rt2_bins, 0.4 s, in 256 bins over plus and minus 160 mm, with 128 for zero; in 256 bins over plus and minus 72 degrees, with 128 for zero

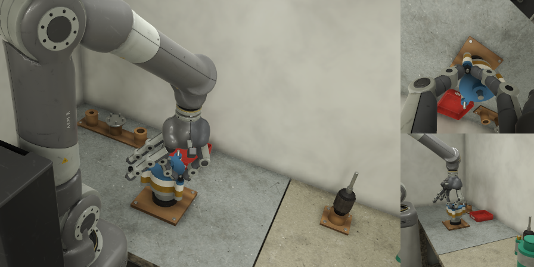R 370 -109 152, 0 0 -100, -51 86 0, 9, tips 0 -17 176, 30 126 155, 0 16 179, -30 126 155. Camera -376 -415 853, 77 28 -58, 41 -90 11

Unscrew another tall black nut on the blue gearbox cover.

0 129 128 128 128 128 56 228 128 123 129 128 128 128 128 133 128 128 128 128
